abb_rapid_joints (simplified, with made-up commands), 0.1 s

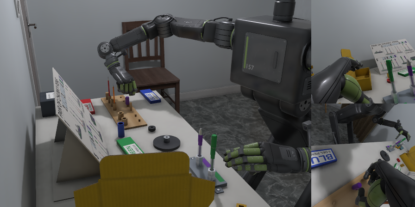R joints 98 79 -119 67 131 -92 -126, 338 -519 65, 0 0 -100, -30 95 0, 14, tips 18 27 106, 17 67 108, 6 43 74, -10 40 66, -21 39 60. L joints -14 13 23 127 83 -57 -27, 396 199 123, 42 -67 -61, -74 14 -66, 96, tips 15 12 123, 21 -106 124, 4 -106 125, -13 -107 122, -28 -104 102. Torso joints 394. Base. Camera 967 656 600, -51 -76 -40, -83 56 -1
T_ROB_R: MoveAbsJ [97.8,78.6,-119.4,66.7,131.2,-92.2,-126.2], v10, fine, tool0;
T_ROB_R: g_MoveTo 13.6;
T_ROB_R: Set_thumb [17.6,26.8,106.1];
T_ROB_R: Set_index [17.2,67.4,108.0];
T_ROB_R: Set_middle [6.5,43.4,73.8];
T_ROB_R: Set_ring [-9.5,40.3,65.9];
T_ROB_R: Set_little [-21.1,39.2,59.9];
T_ROB_L: MoveAbsJ [-14.4,13.3,23.0,127.1,83.0,-57.4,-26.6], v10, fine, tool0;
T_ROB_L: g_MoveTo 96.0;
T_ROB_L: Set_thumb [15.0,12.0,123.1];
T_ROB_L: Set_index [21.1,-105.7,124.2];
T_ROB_L: Set_middle [4.0,-106.2,125.3];
T_ROB_L: Set_ring [-12.6,-106.9,121.5];
T_ROB_L: Set_little [-28.1,-104.4,102.2];
Set_torso [394.0];
Set_base [0.0,0.0,0.0];

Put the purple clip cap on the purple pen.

T_ROB_R: MoveAbsJ [94.1,77.5,-119.7,65.6,132.5,-89.0,-128.6], v150, fine, tool0;
T_ROB_R: g_MoveTo 14.0;
T_ROB_R: Set_thumb [17.5,26.1,106.1];
T_ROB_R: Set_middle [6.5,43.7,73.0];
T_ROB_R: Set_ring [-9.5,39.6,65.3];
T_ROB_R: Set_little [-20.9,39.2,60.0];
